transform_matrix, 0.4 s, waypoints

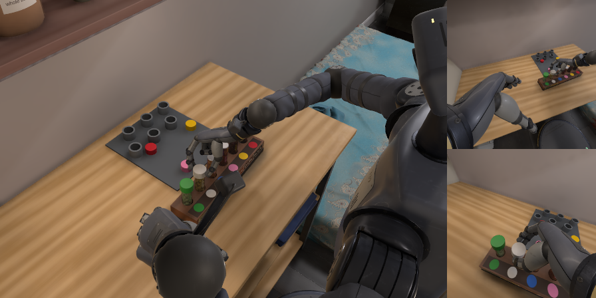R 510 -26 125, 2 49 -87, 100 -2 1, 33, tips 15 21 124, 24 70 125, 6 69 125, -10 42 56, -22 42 51. L 334 286 363, -12 -50 -86, -99 10 8, 96, tips 15 12 123, 21 -106 124, 4 -106 125, -13 -107 122, -28 -104 102. Base. Camera 144 569 907, 32 -63 -71, -87 -50 5
right matrix: 0.010 1.000 0.016 0.510 0.873 -0.017 0.487 -0.026 0.487 0.009 -0.873 0.125; gripper: 0.033; thumb: 0.015 0.021 0.124; index: 0.024 0.070 0.125; middle: 0.006 0.069 0.125; ring: -0.010 0.042 0.056; little: -0.022 0.042 0.051
left matrix: -0.046 -0.991 -0.123 0.334 -0.858 0.102 -0.503 0.286 0.511 0.083 -0.856 0.363; gripper: 0.096; thumb: 0.015 0.012 0.123; index: 0.021 -0.106 0.124; middle: 0.004 -0.106 0.125; ring: -0.013 -0.107 0.122; little: -0.028 -0.104 0.102
base: 0.000 0.000 0.000

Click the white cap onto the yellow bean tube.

right matrix: 0.011 1.000 0.016 0.505 0.873 -0.017 0.487 -0.026 0.487 0.008 -0.874 0.136; gripper: 0.060; thumb: 0.015 0.010 0.124; index: 0.024 0.084 0.126; middle: 0.006 0.084 0.126; ring: -0.010 0.041 0.062; little: -0.021 0.040 0.056
